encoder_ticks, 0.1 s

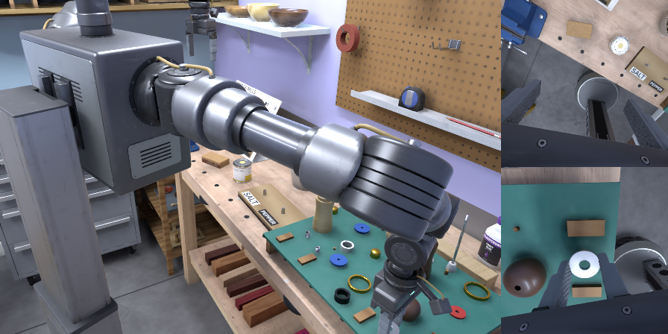R joints 93 94 -126 104 -58 -8 13, 267 -617 95, 0 0 -100, -100 9 0, 36. L joints 136 26 -130 89 -75 40 144, 555 289 468, 0 0 -100, 0 -100 0, 110. Torso joints 920. Base. Camera -319 -783 725, 65 61 -45, 69 -72 1
3110,3117,611,3231,1393,1959,2195,36,3590,2340,564,3057,1200,2508,3684,110,920,0,0,2048

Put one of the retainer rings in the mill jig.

3138,3136,686,3305,1282,1948,2138,33,3590,2340,563,3055,1200,2509,3683,110,920,0,0,2048
